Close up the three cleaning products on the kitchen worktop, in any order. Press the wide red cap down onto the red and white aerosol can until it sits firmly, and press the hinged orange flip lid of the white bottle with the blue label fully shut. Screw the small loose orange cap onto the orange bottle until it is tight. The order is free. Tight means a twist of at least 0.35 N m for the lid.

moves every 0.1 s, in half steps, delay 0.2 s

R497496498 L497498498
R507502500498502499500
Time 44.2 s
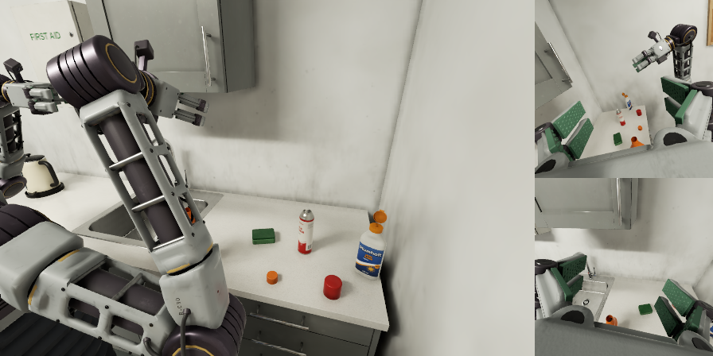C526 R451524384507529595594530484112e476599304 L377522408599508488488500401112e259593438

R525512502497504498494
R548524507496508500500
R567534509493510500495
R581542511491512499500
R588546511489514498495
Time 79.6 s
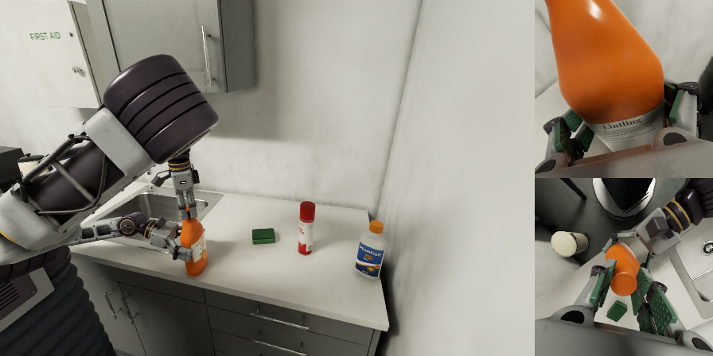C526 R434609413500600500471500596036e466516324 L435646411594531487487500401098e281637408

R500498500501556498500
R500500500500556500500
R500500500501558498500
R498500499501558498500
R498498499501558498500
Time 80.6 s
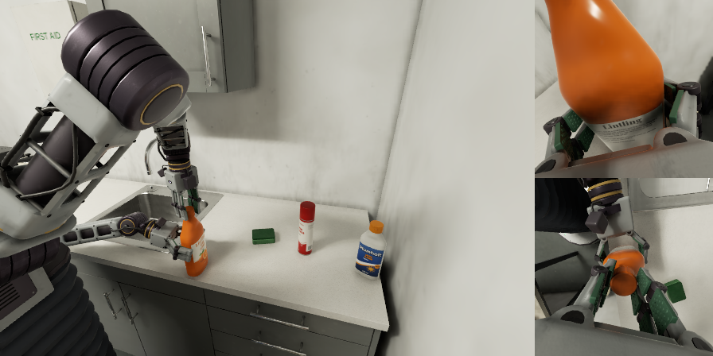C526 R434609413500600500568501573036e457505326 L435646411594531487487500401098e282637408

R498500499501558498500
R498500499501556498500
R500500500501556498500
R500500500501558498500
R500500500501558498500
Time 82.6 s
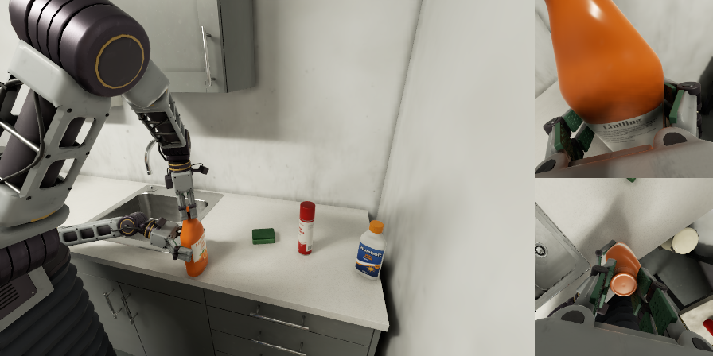C526 R433610413499600500523500403036e446496329 L435646411594531487487499401098e282637408

R501502498501558498500
R498502499500558500500
R498500499498558499500
R498500499499556497500
R498502499500548500500
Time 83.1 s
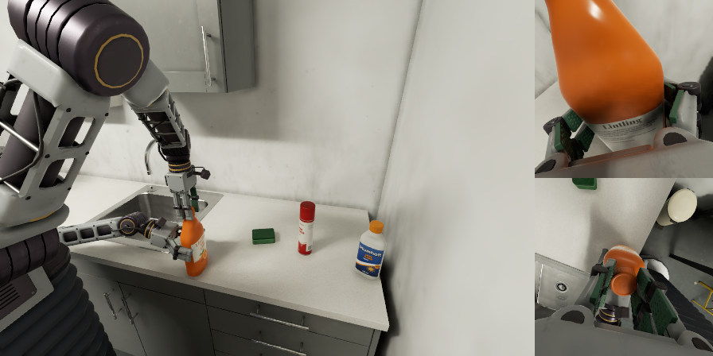C526 R434610413500600500470500404036e445496330 L435646411594531487487499401098e282637408

R498502499500540500500
R500500500500534500500
R498500499500528500500
R498500499500518500500
hold
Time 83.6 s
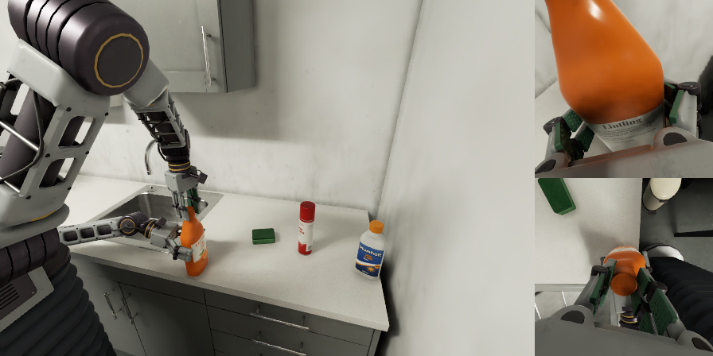C526 R434610413500600500444500417036e445496330 L435646411594531487486499401098e282637408

hold
R498500499500508500500e513510506
R498500499500514500500e516512505
R500500500500516500500e516512505
R500500500500514500500
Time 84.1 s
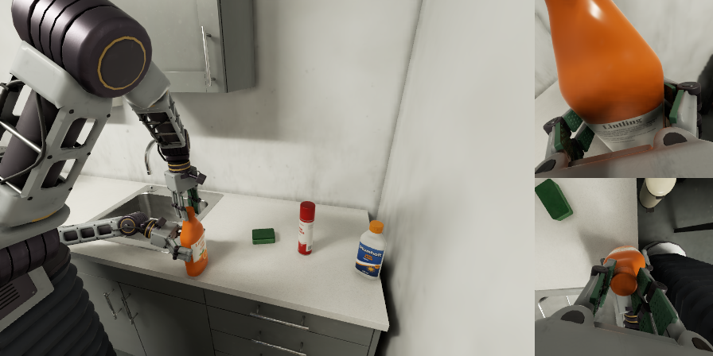C526 R433610413500600500439500421036e447497329 L435646411594531486486500401098e282636408

Re507508507
R498500499
hold
hold
R497496498500500500500 L498496499500500500500
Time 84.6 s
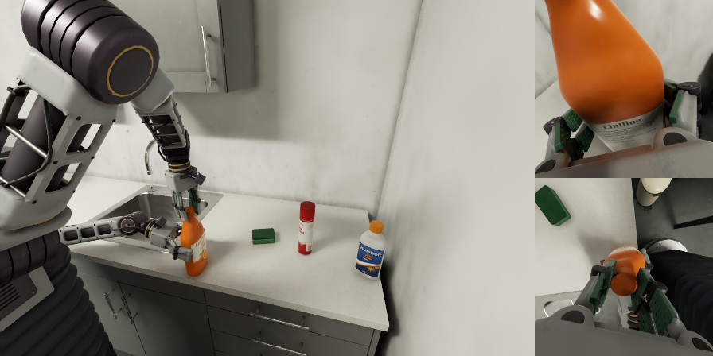C526 R434610413500600500436500424036e448498328 L435646411594531486486500401098e282636408

hold
hold
L497496498
R497496498500500500534 L497496498500500500514
hold
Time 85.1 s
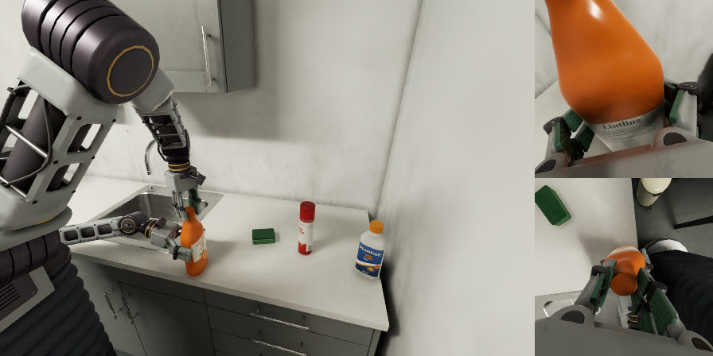C526 R434610413500600500436500424036e448498328 L435646411594531486485500401098e282636408

hold
hold
hold
hold
hold
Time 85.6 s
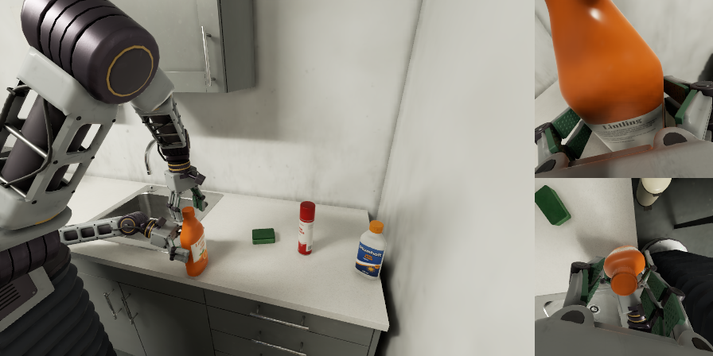C526 R434610413500600500436500423070e448498328 L435646411594531486485500401112e282636408

R498488499500498500500e513510499 L486494500501498498500
R498478499500492500500e531524489 L473488502
R497464498500484500500e541532481 L456484503500498500500
R497454498500476500500e541536476 L443480504
R501452498502472497500e539538475 L433478505
R507460500507472493500e538538474 L429474507
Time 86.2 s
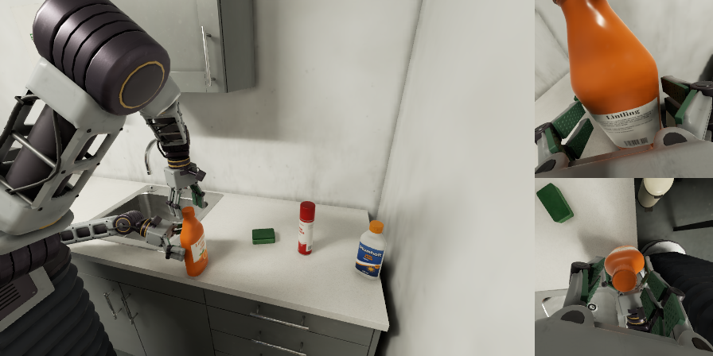C526 R434605413500600500442500418070e456504323 L429644412594531488487500401112e273637408

R514468500513474491500e528530470 L431474508
R521474501516476489500e517520466 L435478506
R523478501517476487500e511516464 L446480504
R523480501517476487500e511518464 L455482504
R522482499517478487500e510518466 L466486502
